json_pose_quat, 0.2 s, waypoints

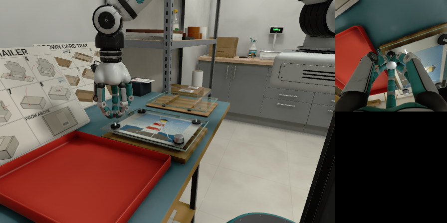R 555 386 91, 0 0 -100, -93 -38 0, 20, tips 0 -17 146, 17 -5 146, 11 15 146, -11 15 146, -18 -6 146. Base. Camera 116 820 315, 48 -81 -34, -86 -51 3
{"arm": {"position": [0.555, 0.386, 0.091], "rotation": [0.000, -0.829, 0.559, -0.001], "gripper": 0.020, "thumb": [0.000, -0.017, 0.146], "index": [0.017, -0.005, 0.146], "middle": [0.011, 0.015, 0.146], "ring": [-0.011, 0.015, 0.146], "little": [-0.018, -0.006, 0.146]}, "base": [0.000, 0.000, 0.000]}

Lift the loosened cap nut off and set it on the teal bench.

{"arm": {"position": [0.555, 0.386, 0.105], "rotation": [0.000, -0.828, 0.561, 0.000], "gripper": 0.005, "thumb": [0.000, -0.011, 0.142], "index": [0.006, -0.003, 0.141], "middle": [0.003, 0.007, 0.141], "ring": [-0.004, 0.006, 0.140], "little": [-0.006, -0.002, 0.140]}}
